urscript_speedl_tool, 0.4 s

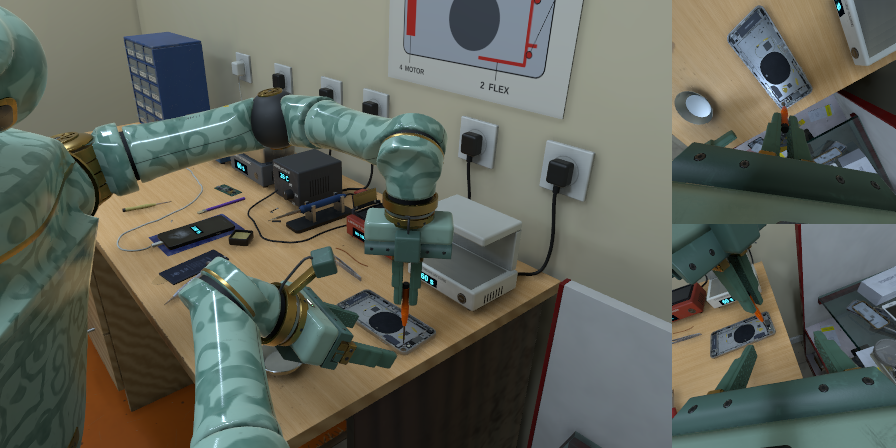R 28 447 549, 73 56 39, 48 -1 -88, 80. L 87 435 626, 0 100 0, 99 0 -15, 10. Base. Camera 529, -1 46 89, 100 2 0

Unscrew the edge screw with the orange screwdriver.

speedl(in_tool([0.000, 0.000, 0.000, 0.00, 0.00, 0.00]), a=5) # right
rq_move(69) # right
speedl(in_tool([-0.001, -0.002, -0.001, 0.00, 0.00, 2.02]), a=5) # left
rq_move(255) # left
set_base([0.000, 0.000, 0.000])
